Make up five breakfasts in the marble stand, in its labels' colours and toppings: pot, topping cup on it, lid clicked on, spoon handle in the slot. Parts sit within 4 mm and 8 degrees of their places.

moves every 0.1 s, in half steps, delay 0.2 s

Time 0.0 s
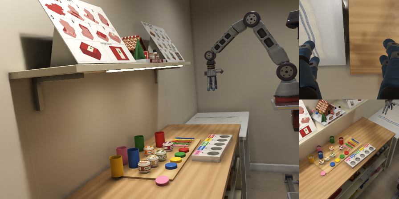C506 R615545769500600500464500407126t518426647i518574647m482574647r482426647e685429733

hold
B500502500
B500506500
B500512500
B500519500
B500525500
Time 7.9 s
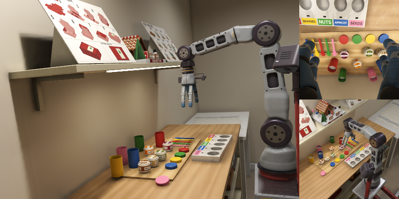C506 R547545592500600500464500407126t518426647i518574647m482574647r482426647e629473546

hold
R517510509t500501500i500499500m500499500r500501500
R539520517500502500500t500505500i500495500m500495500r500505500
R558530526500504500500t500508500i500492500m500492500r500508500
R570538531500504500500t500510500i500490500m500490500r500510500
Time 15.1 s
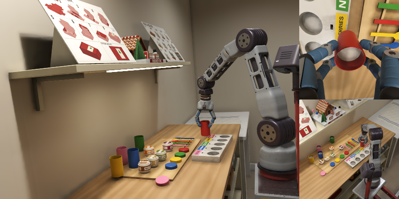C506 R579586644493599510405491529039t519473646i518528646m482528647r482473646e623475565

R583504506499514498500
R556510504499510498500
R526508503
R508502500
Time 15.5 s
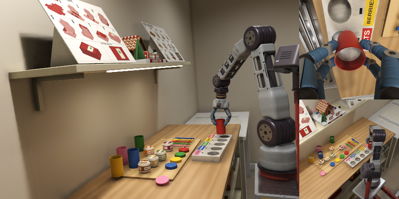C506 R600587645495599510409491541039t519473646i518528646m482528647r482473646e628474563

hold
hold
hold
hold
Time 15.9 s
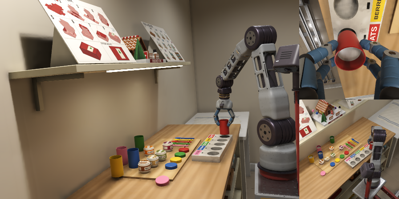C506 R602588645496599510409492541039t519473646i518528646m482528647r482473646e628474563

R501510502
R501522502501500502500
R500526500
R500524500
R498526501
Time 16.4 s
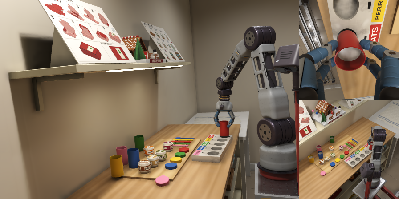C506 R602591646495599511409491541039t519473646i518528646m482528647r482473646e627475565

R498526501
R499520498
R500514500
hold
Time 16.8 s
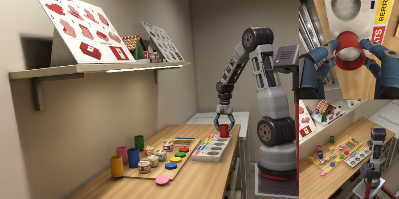C506 R601597646495599511409491541039t519473646i518528646m482528647r482473646e626476568

R500502500
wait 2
Rt500505499i500493498m500493498r500507499
R500500500t500502500i500497500m500497500r500502500
Rt500499500i500501500m500501500r500499500
hold
R500500500t500499500i500501500m500501500r500499500
Rt500499500m500501500r500499500
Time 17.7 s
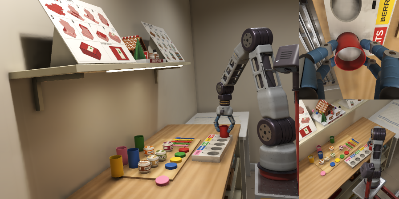C506 R601597646495599511409491541043t519471647i518530647m482530647r482471646e626476569

Rt500497500i500503500m500503500r500497500
Rt500493500i500507500m500507500r500493500
Rt500490500i500512500m500510500r500489500
Ri500509500r500491500
Ri500505500
R500494500r500498500
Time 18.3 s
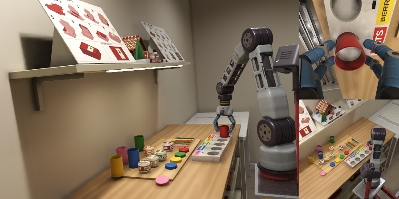C506 R601597646495599511409491541063t519461647i518540647m482539647r482461646e626476569

R500480500
R498462501
R494446500
R483444499
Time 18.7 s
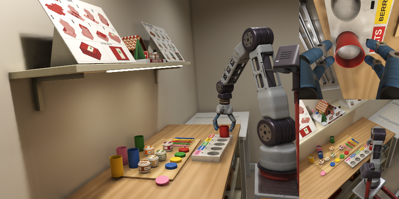C506 R601592646495599511409491541064t519460647i518540647m482540647r482460646e627475566

R466456498
R444472496499498502500
R419486495
R400496495499498504500
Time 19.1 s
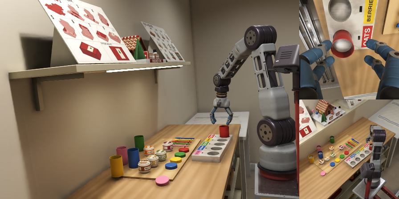C506 R594584645494599510409491541064t519460647i518540647m482540647r482460646e627474562

R391502493
R391502492499498504500
R391504492500498506500
R391502493500498506500
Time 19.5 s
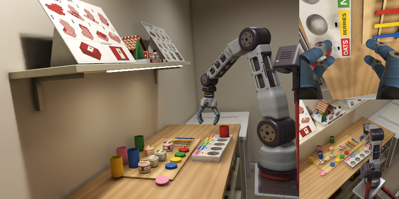C506 R572583644492599510409489540064t519460647i518540647m482540647r482460646e620476566

R391502493500498506500
R389502494500498506500
R391502493
R391502493499498504500
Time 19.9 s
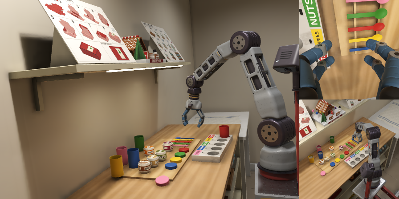C506 R546584642488599510409485539064t519460647i518540647m482540647r482460646e610479571

R391502493500498506500
R389502494500498506500
R389502494500498506500
R391504493500498506500
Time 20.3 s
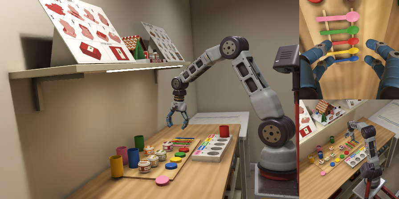C506 R523584640485598509409483538064t519460647i518540647m482540647r482460646e598484576

R391502493502498506500
R391502493501498504500
R391502492499498504500
R391504493500498506500
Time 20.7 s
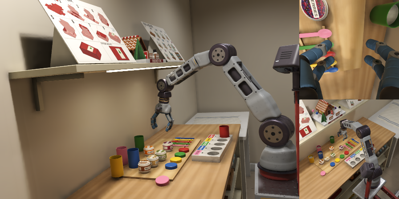C506 R502584639483598509409480537064t519460647i518540647m482540647r482460646e585491580

R391504493500498506500
R402506494
R425512496501498504500
R453512498
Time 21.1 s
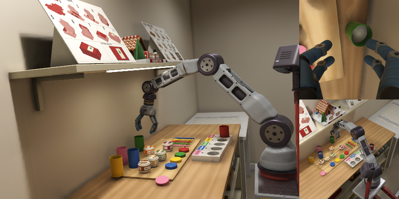C506 R480585637480598508409478536064t519460647i518540647m482540647r482460646e571503583

R479508500
hold
hold
hold
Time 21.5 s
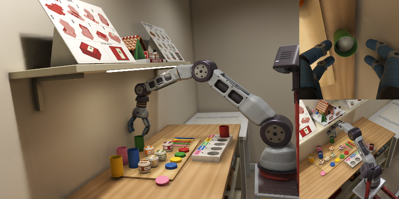C506 R474587637478597509409477535064t519460647i518540647m482540647r482460646e567507584

R502514499t500503500i500497500m500497500r500503500
R503530497498500501500t500505500i500495500m500495500r500505500
R501542498
R502544499t500505500i500495500m500495500r500505500
R500542500t500505500i500495500m500495500r500505500
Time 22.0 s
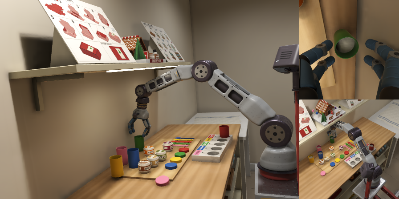C506 R474591636478597508409477535058t519464647i518537647m482537647r482463646e566507584

R500532500t500505500i500495500m500495500r500505500
R500518500t500505500i500494500m500495500r500505500
Rt500505500i500494500m500495500r500505500
Rt500505500i500494500m500495500r500505500
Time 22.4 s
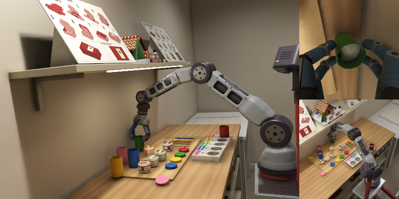C506 R474599636478597508409477535045t519470647i518531647m482531647r482469646e565509585

Rt500501500i500499500m500499500r500501500
Rt500504499i500493498m500494498r500505499
Rt500507498i500488497m500488497r500510498
R500498500
R504482499m500490498
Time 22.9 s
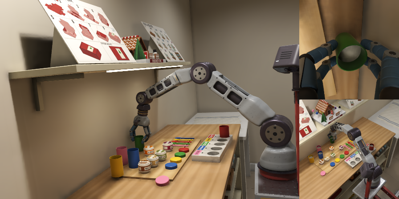C506 R474599636478597508409477535040t519472647i518528647m482529646r482471647e565509585

R513464496i500491498m500491498
R535454491501498502500m500492498r500510497
R555456487
R576458483500496500500
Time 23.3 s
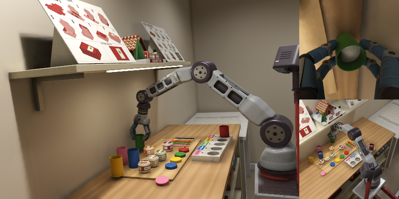C506 R476595636478597508409476535039t519472647i518527647m482528646r482471647e569505583

R591460476499496498500
R599460474499494498500
R601462475499494498500
R601468475499494498500
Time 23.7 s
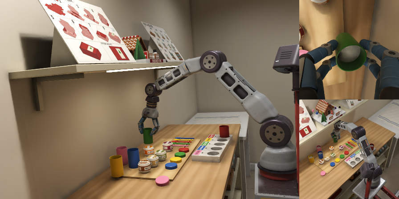C506 R493586632478597508408476533039t519472647i518527647m482528646r482472646e583491577

R601476473
R601488475498496501500
R603496475498494501500
R605502474499494498500
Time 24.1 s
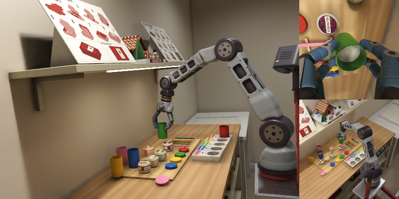C506 R517580626477597507407476529039t519472647i518527647m482528646r482472646e600481569

R604506472499494498500
R605508474499494498500
R607508474499494498500
R605510474499494498500
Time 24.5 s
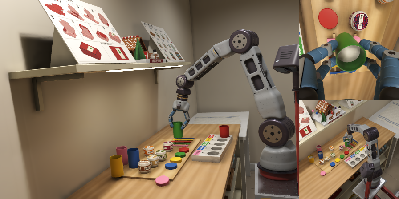C506 R536581621477597505406476525039t519472647i518527647m482528646r482472646e615475561

R605510474499494498500
R605510474499494498500
R604508472499494498500
R603510473
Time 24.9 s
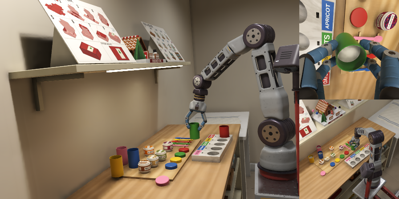C506 R559583616477597504405477521039t519472647i518527647m482528646r482472646e628473551

R599512474499496498500
R578516480
R553516488499496498500
R525510494
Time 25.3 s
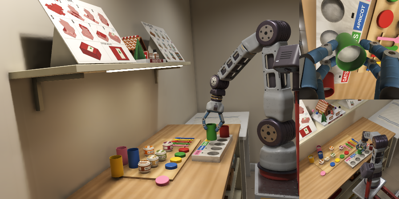C506 R582586610477597503404477517039t519472647i518527647m482528646r482472646e636472540

R508504498500500500500
hold
hold
R499508502499500496500
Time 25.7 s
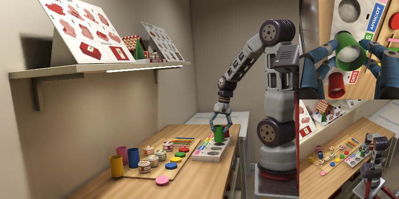C506 R585588609477597503404477517039t519472647i518527647m482528646r482472646e636473539

R497520503498500494500
R496524501
R500524500
R500526500
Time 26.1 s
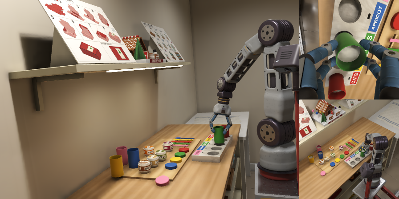C506 R585591610479598502404479517039t519472647i518527647m482528646r482472646e634472543

R500526500
R500520500
R500514500
R500506500
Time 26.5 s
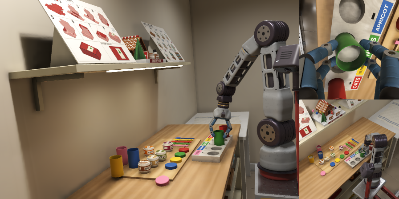C506 R585597609480598502404480517039t519472647i518527647m482528646r482472646e632472546

hold
hold
Rt500506498i500494498m500494499r500507498
Rt500502500i500498500m500498500r500502500
R500498500t500499500i500501500m500501500r500499500
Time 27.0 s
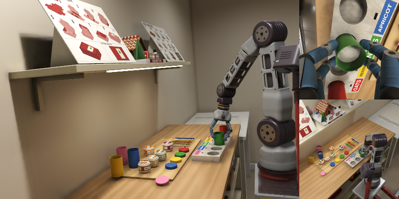C506 R585597609480598502404479517040t519472647i518528647m482529646r482471646e632472547

hold
Rt500499500i500501500m500501500r500499500
Rt500499500m500501500
R500500500t500497500i500503500m500503500r500497500
Rt500493500i500508500m500507500r500493500
Rt500490500i500512500m500511500r500490500
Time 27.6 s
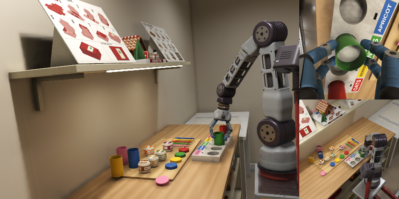C506 R585597609480598502404479517044t519470647i518530647m482530646r482469646e632472547

Ri500509500m500508500r500492500
Ri500505500r500496500
R500490500t499499500i500501500
R500474500
